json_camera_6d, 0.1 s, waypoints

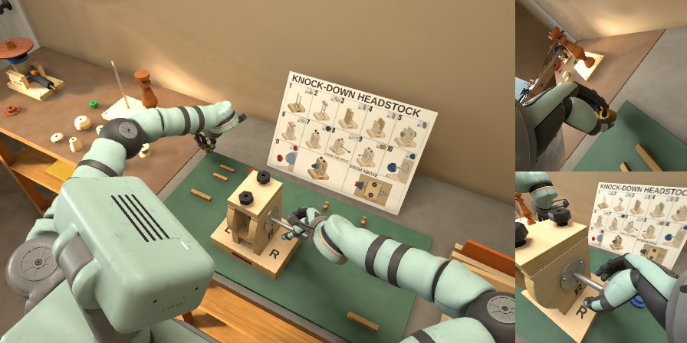R 76 132 907, -60 41 69, 42 -58 70, 42, tips 13 12 105, 20 67 105, 5 67 105. L -155 -76 1210, 3 68 73, 77 45 -45, 15, tips 13 -25 104, 20 -53 105, 5 -52 105. Base. Camera 908, -3 -68 -74
{"right": {"position": [0.076, 0.132, 0.907], "rotation": [-0.686, -0.706, -0.177, 0.417, -0.580, 0.700], "gripper": 0.042, "thumb": [0.013, 0.012, 0.105], "index": [0.020, 0.067, 0.105], "middle": [0.005, 0.067, 0.105]}, "left": {"position": [-0.155, -0.076, 1.210], "rotation": [0.641, -0.578, 0.505, 0.767, 0.454, -0.453], "gripper": 0.015, "thumb": [0.013, -0.025, 0.104], "index": [0.020, -0.053, 0.105], "middle": [0.005, -0.052, 0.105]}, "base": [0.000, 0.000, 0.000]}

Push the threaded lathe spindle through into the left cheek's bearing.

{"right": {"position": [0.092, 0.139, 0.901], "rotation": [-0.195, -0.879, -0.435, 0.401, -0.476, 0.783], "gripper": 0.042, "thumb": [0.013, 0.012, 0.105], "index": [0.020, 0.067, 0.106], "middle": [0.004, 0.067, 0.105]}, "left": {"position": [-0.156, -0.077, 1.210], "rotation": [0.648, -0.572, 0.503, 0.761, 0.458, -0.459], "gripper": 0.001, "thumb": [0.013, -0.036, 0.100], "index": [0.019, -0.048, 0.103], "middle": [0.005, -0.046, 0.104]}, "base": [0.000, 0.000, 0.000]}
